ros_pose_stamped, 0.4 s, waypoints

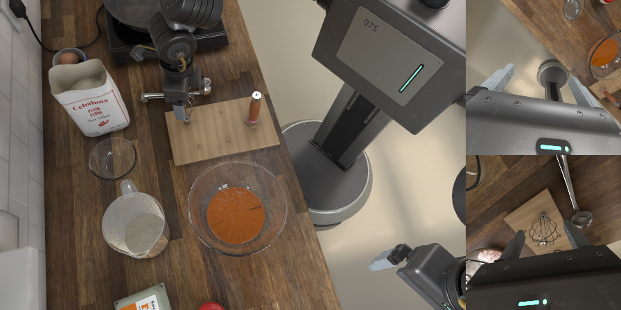R 519 -269 117, 0 0 -100, -75 -66 0, 78. L 559 297 291, 0 0 -100, 0 -100 0, 110. Base. Camera 765 116 800, -31 -27 -91, -72 70 4
right_pose: {position: {x: 0.5187, y: -0.2690, z: 0.1170}, orientation: {x: 0.912, y: -0.411, z: -0.001, w: 0.002}}
right_gripper: {position: 0.0776}
left_pose: {position: {x: 0.5588, y: 0.2975, z: 0.2915}, orientation: {x: 1.000, y: 0.000, z: 0.000, w: 0.000}}
left_gripper: {position: 0.1100}
base: {forward: 0.0000, left: 0.0000, turn_left: 0.000}

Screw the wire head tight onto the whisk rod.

right_pose: {position: {x: 0.5185, y: -0.2692, z: 0.0938}, orientation: {x: 0.912, y: -0.410, z: -0.001, w: 0.001}}
left_pose: {position: {x: 0.5585, y: 0.2976, z: 0.2916}, orientation: {x: 1.000, y: 0.000, z: 0.000, w: 0.000}}
base: {forward: -0.0001, left: 0.0000, turn_left: 0.000}
